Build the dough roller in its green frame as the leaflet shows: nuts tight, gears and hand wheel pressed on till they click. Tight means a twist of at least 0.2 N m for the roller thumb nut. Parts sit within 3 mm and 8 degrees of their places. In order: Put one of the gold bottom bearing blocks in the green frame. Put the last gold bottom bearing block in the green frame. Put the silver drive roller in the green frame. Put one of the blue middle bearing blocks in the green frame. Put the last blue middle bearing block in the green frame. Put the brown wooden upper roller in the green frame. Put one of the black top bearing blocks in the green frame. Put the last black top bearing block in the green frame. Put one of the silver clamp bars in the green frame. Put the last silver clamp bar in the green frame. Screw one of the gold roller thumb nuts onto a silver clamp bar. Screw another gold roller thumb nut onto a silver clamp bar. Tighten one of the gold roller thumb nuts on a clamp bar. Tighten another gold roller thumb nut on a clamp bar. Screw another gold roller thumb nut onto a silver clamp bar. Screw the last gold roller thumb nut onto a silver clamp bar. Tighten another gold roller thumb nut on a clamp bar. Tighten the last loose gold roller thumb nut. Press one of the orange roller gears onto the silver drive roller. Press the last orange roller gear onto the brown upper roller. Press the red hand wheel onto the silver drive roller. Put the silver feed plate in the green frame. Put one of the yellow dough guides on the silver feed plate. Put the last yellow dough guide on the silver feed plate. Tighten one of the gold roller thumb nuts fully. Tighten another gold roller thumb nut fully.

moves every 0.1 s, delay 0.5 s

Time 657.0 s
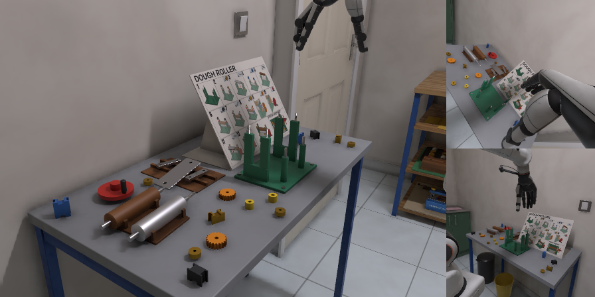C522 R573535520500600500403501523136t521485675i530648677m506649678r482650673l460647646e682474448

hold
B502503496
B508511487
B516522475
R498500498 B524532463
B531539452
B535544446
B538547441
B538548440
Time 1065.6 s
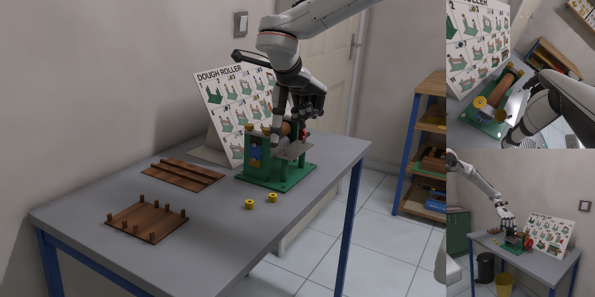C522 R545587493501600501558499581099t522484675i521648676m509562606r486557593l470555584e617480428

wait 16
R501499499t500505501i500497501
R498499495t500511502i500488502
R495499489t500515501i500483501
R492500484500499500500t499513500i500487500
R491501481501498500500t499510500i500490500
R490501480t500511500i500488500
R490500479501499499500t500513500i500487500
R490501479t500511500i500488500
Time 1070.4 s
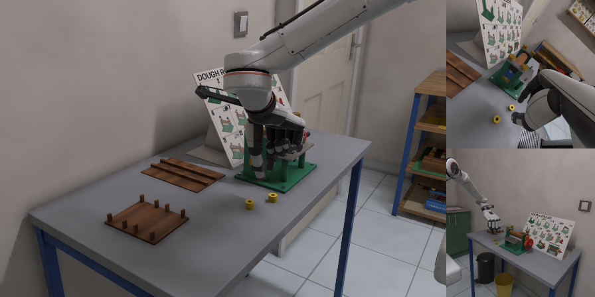C522 R526600461503600504553495585015t521540677i522592678m508562606r486557594l470556585e602487419

R497505497
R498504497499499501500i500501500
R498504498i500501500m499500499
R499503499i500501500
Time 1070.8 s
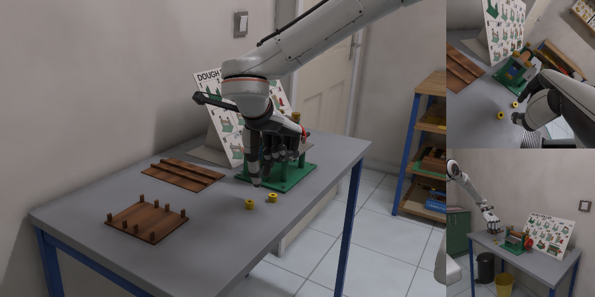C522 R524603459502600502552497586015t521540677i522592678m508562606r486557594l470556585e600488419

R498503498i500501501m498500500
R498503498499500501500i501501501m499499500
R499504498i501501500
R500502499i502500500m499500500
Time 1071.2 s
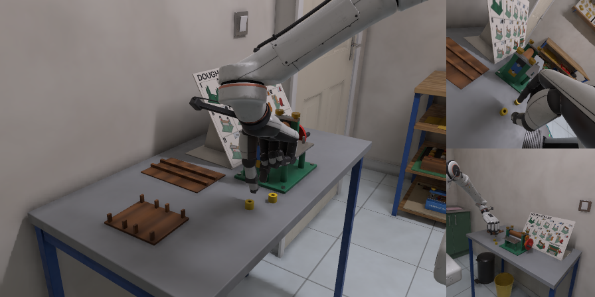C522 R522605458501600501551499586015t521540677i523592678m507562606r486557594l470556585e599489418

Ri500501500
Ri500501500
hold
Rm499500500
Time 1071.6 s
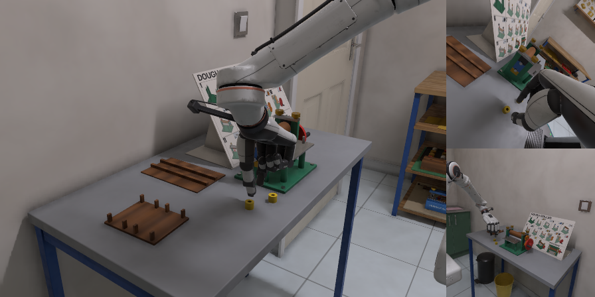C522 R521607457500600500551500586015t521540677i525592678m506562606r486557594l470556585e597490418

Ri501500500
R501500501m498500499
R498505503
R495511504i500501500
R494516505i500501500
R495518504m498499500
R498517502i500501500
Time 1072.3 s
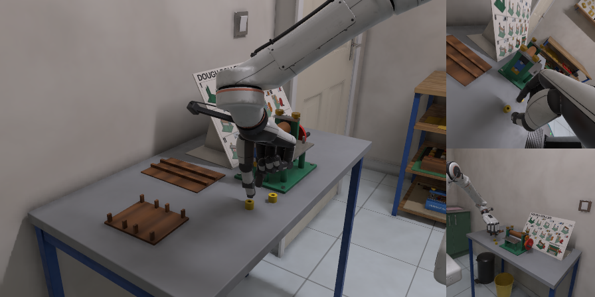C522 R521608457500600500551500586016t521540677i527592678m505562606r486557594l470556585e597490418

R500514500t500504500i500501500
R501508500t501506500i501499500m498500500
R502503500t500506500i501500500
Rt500505500
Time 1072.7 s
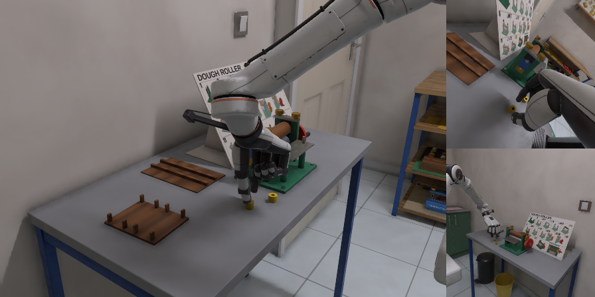C522 R518614458501600500551500586015t521540677i528592678m504562605r486557594l470556585e592494419

Rt500505500
Rt500505500
Rt500505500i499505500
Rt499505500
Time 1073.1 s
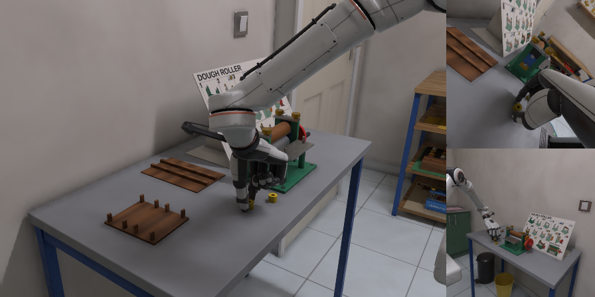C522 R518619458500600500551500586009t522546677i530591678m502562606r486557594l470556585e590496419

Rt500505500i498505500m501500500
Rt500505500i496506500m502500500
Rt500505500m503500500
Rt501505498i497497499m502500499r500500499l500500499
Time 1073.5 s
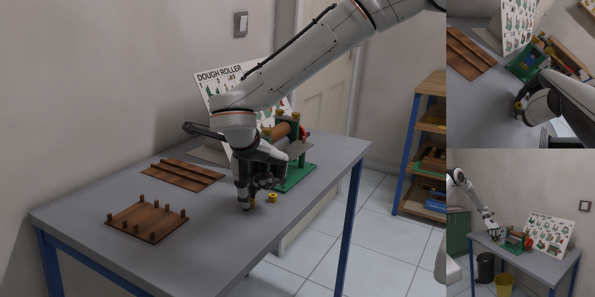C522 R518619458500600500551500586004t522551677i530592678m502562606r486557594l470556585e590496419

Rt500501500i497502500m502500500r499500500l501500500
Rt500499500i497503500
Rt500505498i498497499m502501499r500500499l500500499
Rt501513495i500488497m502500496r500500496l500500496
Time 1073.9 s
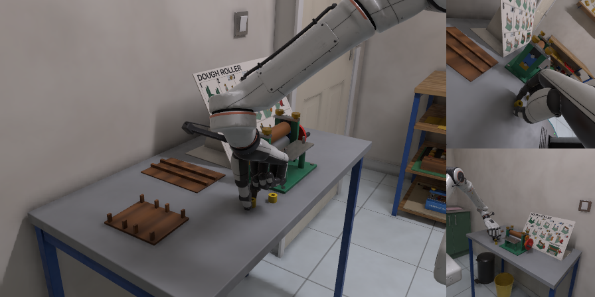C522 R518619458500600500551500586002t521558677i527600678m504561605r486557594l470556585e590496419

Rt502517493i501483496m501500495l501500496
Rt502515495m501500495r500500496l501501496
Ri500485497m501500496r500500496l501501496
Rt501513495m501500496r500501496
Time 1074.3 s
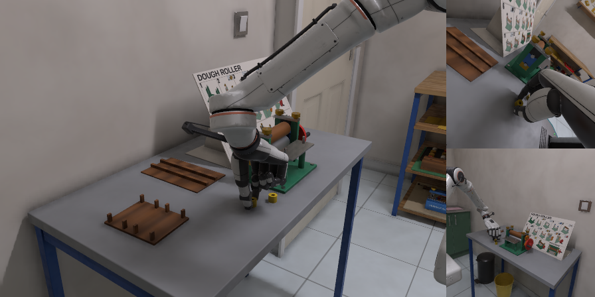C522 R518619458500600500551500586001t522560676i524602678m506561605r486557594l470556584e590496419

Rm501500496r500501496l500501497
Rm501500496r500501496l500501497
R501495500m500500496r500501496l500501497
R501487500t502514495m500501496r500501496l500501497
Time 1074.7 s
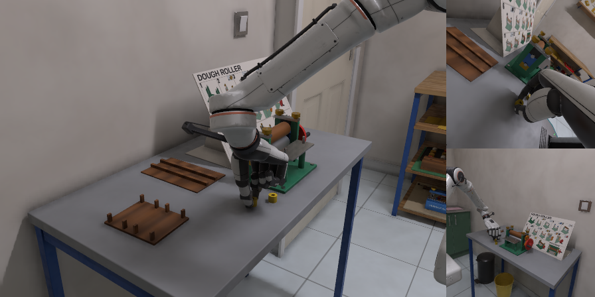C522 R518619458500600500551500586000t522563675i524600677m508562598r486557588l470557579e590496419

R502477501
R502468501i501485497m500502498r499502498l500501498
R504462504
R509461510
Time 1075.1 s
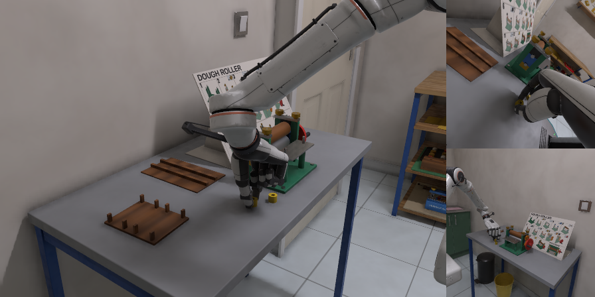C522 R518618458500600500551500586000t521562675i522600677m509562593r486558583l469558575e590495419

R517466519500502500500m500500499r500502499
R524474528500503500500
R528480535500503500500
R530482537501503499500
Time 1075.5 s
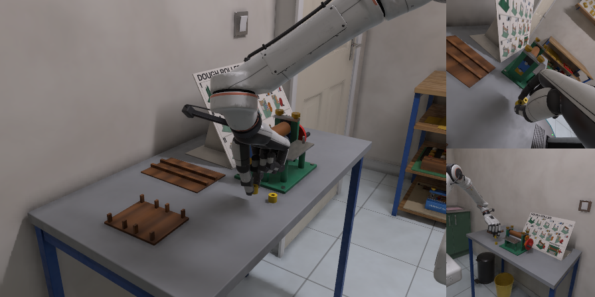C522 R518606459500600500551500586000t521562675i522600677m509564590r486560580l469559572e596491419

R530483536501504499500
R528484534501504499500
R523490528501503500500
R514500516t501514495
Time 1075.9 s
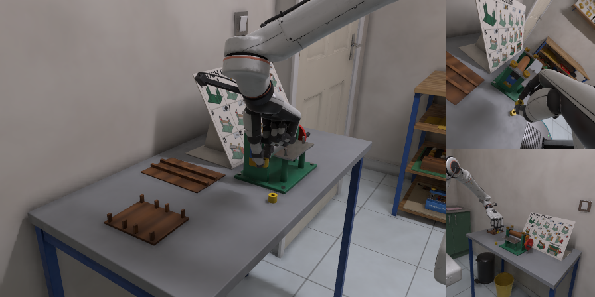C522 R527594470499600500553501585000t521562675i522600677m509564589r486561579l469559572e606484422

R507507507501501499500
R502505502
R501502501
hold
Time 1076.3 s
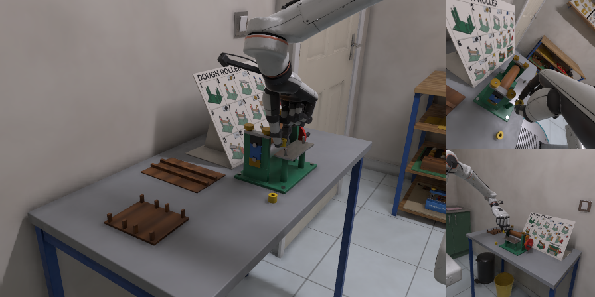C522 R539587484499600500557501582000t521562675i522600677m509564589r486561579l469559572e615481425

R502500500
hold
hold
R501501501501500500500
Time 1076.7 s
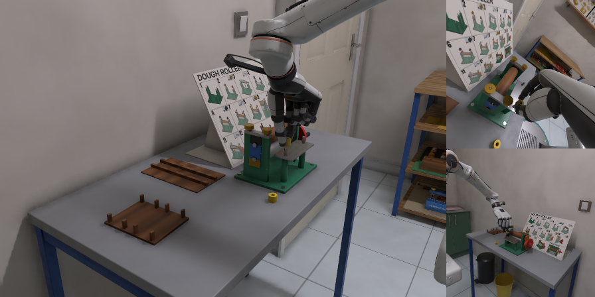C522 R540590486500600501558500581000t521562675i522600677m509564589r486561579l469559572e614481426

R500503501502500500500
R500504501
R501505500t500513495
R502507500
R502508500
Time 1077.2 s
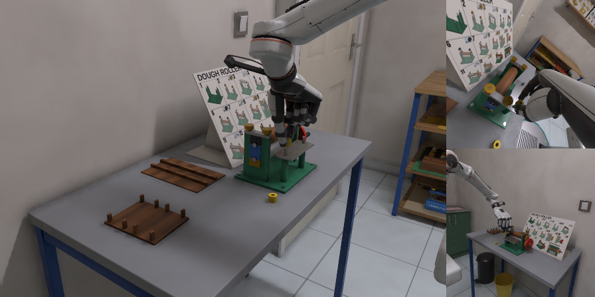C522 R541590487500600501558499581000t521562675i522600677m509564589r486561579l469559572e614481426

R501505500
R501501500500500501500
hold
hold
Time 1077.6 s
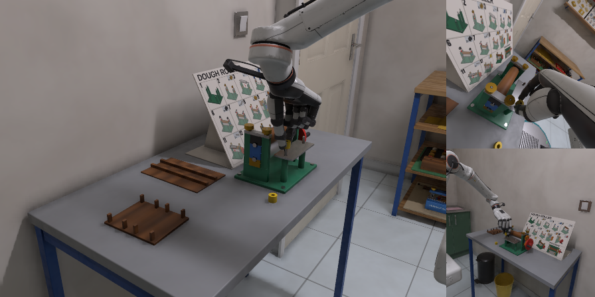C522 R540593487500600502558498581000t520562675i522600677m509564589r486561579l469559572e613482426

R501502500
R501505500
R501506500
R501505500t501510496i502488498
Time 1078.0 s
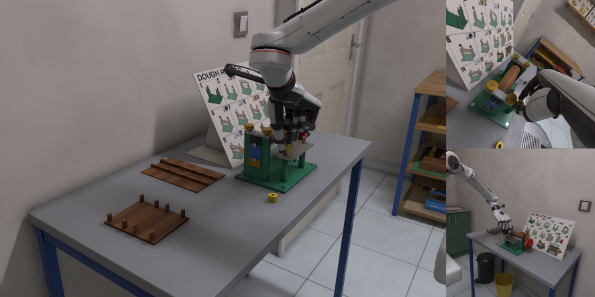C522 R540594487500600503558498581000t520562675i522599677m509564589r486561579l469559572e612482426

R501504500t500503499i500496500
Rt500499500i500501500
R502500500t500499500
Rt500499500i500502500
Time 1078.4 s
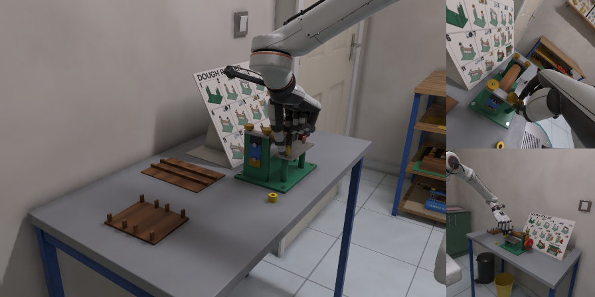C522 R540596487500600502558498581000t520562675i522599677m509564589r486561579l469559572e612482427

Rt500499500
hold
Ri500501500
R501498500t500499500
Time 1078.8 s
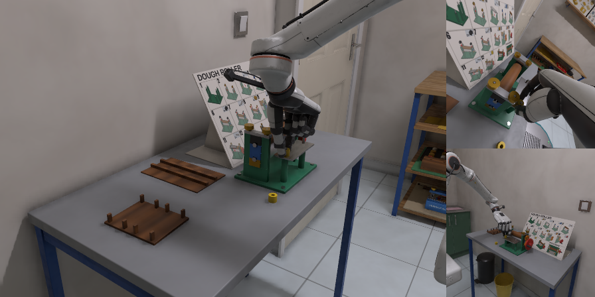C522 R540597487500600503558498581001t519560676i522601678m509564589r486561579l469559572e611483427

R500491498i500499500
R499486493t501495500m500499505r500498503l501498503
R497496479499501500500t502488501i500498500m500499508r500499505l500498505
R494512465498501500500t501489501i500497500m500499508r500499505
R493526458498497500500i500494500m500499505r500500504l500500504
R496538457496494499500t500498500i500483499l501500502
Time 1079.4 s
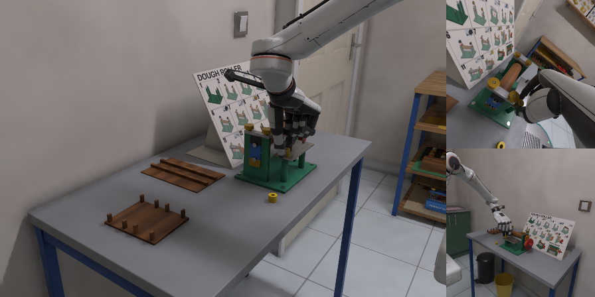C522 R541597487500600502558498581003t519559676i522603678m509564589r486561579l469559572e612482427

R500542463494495499500i500467499r500499502l501500502
R500537477493496501500t500498500i502473498m500500501r500499502l501499501
R500509491t500494500i500497500m500500503r500498504l500500502
R501501497496499502500r500498504l500500502
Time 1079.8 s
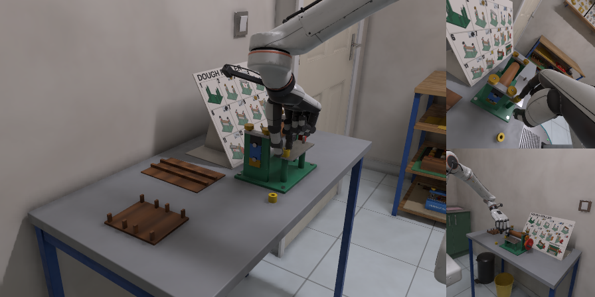C522 R538594478499600504558497582022t521548677i522620679m509562597r486560584l468557577e611482423

R501500499m500500503r500499504l500500502
Rt501498500i500499500m500500503r500500503l501500502
Ri500497500m500500503l501500502
Ri500496500m499501503r500500502l501500502
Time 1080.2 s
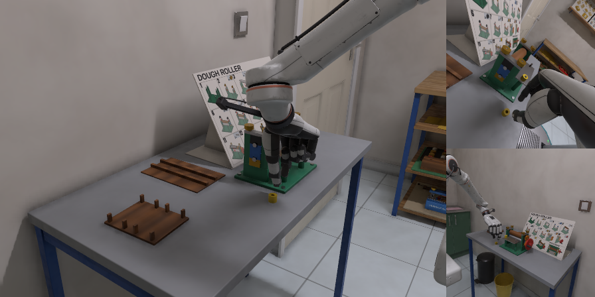C522 R536607465501600502551497586010t521546677i522594677m509561599r486559588l469557579e607484420

Rl500499502
hold
R501500501m500500501
R497505503l501500501
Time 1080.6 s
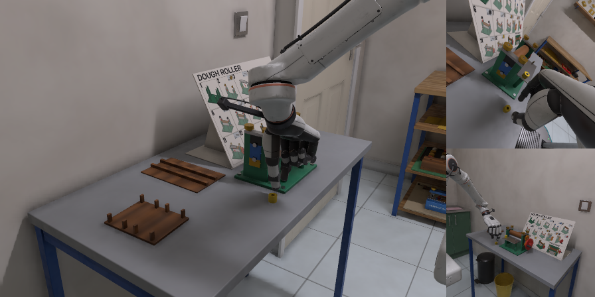C522 R536607465500600500551500586017t521541676i522597678m509561603r486557592l469557582e608484421

R494511505
R493517505
R495518504
R498517502
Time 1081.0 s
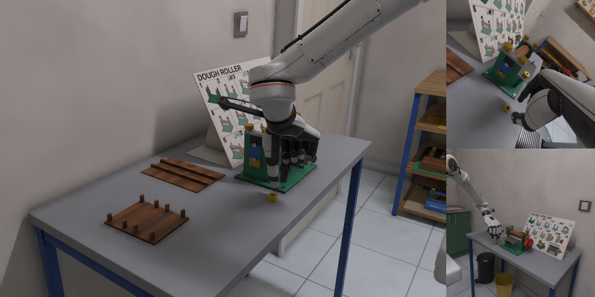C522 R536607465500600500551500586016t521541676i522594678m509562605r486557594l469556584e608484421

R500514501t500502500i499498500
R501508500t500504500i500496500
R502503500t500504500i500495500
R501500500t500504500i500495500
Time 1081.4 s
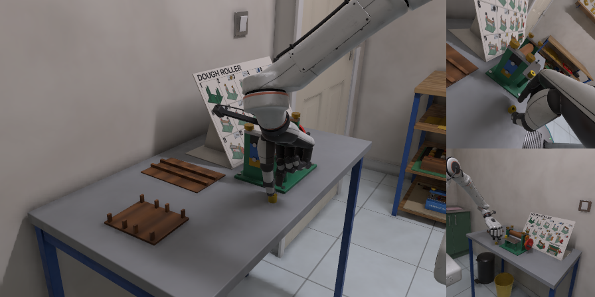C522 R533614467501600499551500586016t521541676i522594678m509562605r486557594l470556585e602487422

Rt500504500i500495500
Rt500504500i500495500
Rt500501500i500499500
Rt500505498i501493498m500500499r500500498l500500499
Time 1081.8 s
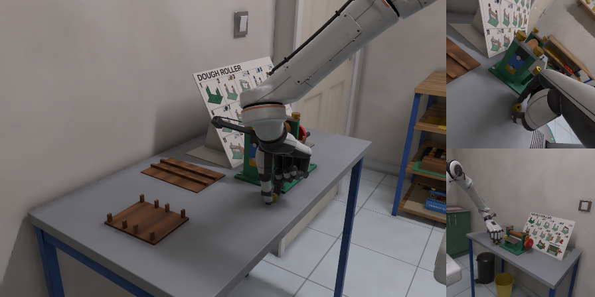C522 R533619467500600500551500586011t522544676i522590678m509562605r486557594l470556585e599489423

Rt501513496i502487495m500499495r500500496l500500496
R501498500t502518494i503482493r500500496l501500496
R502491500i503483494m500500495r500500496l501501496
R503481502t502518495m500500495r500500496l501501496
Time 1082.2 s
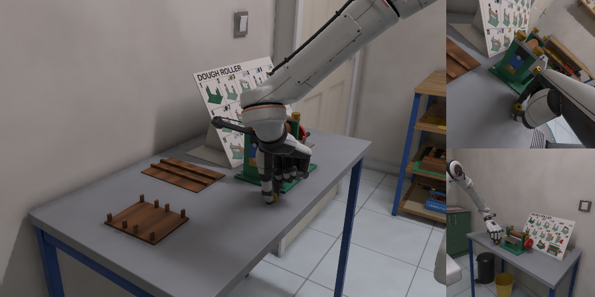C522 R533619467500600500551500586007t522546677i522587679m509562606r486557594l470556585e599489423

R509471506r500500496
R515463511500501500500m500500496r499501496l500501497
R518458515m500500496r499501496l500501497
R519457518500502499500
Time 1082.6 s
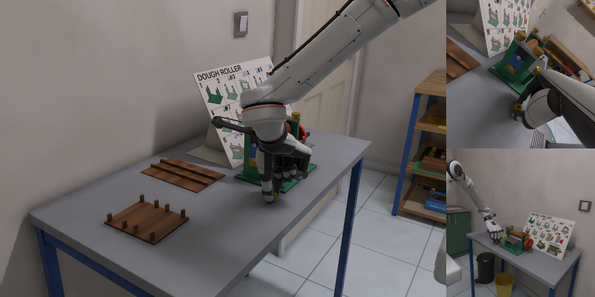C522 R533617467500600500551500586004t522548676i523584677m509561601r486557590l470556581e600488422

R521462525m500500496r500501496l500501497
R522470532500502499500
R523479539500503499500m500501497r500502498l500501498
R522487544501503499500
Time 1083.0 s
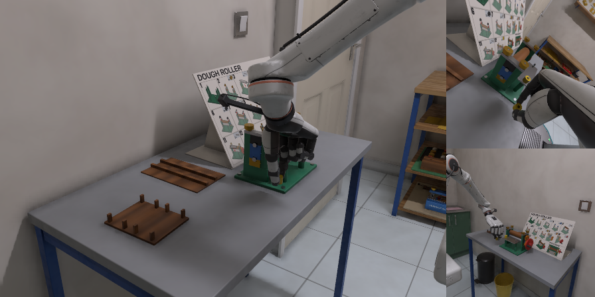C522 R538603471499600500551501586004t521548676i523585677m509562595r486558584l470558576e611482422

R521493546501502499500m500502498r499502499
R520495546501502500500
R519496545502503500500
R517498541
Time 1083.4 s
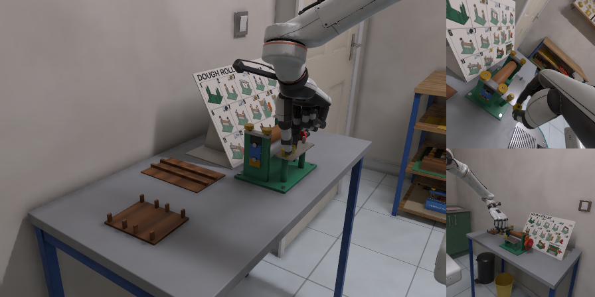C522 R547589484500600499554501584004t521548676i523585677m509562591r486559581l469559573e621478424

R512503526
R506508512502501500500
R502508504
R501505501
